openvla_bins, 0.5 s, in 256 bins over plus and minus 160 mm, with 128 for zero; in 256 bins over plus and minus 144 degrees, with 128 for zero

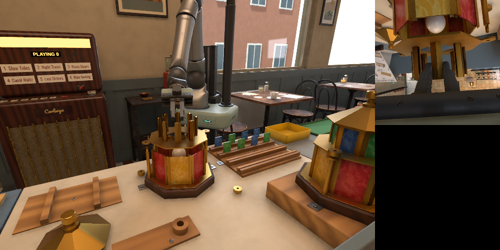R -33 -28 642, 4 75 -66, 100 -3 3, 17. Base. Camera 362, -2 -95 -32

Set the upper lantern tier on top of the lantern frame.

128 133 130 128 128 128 0 128 128 128
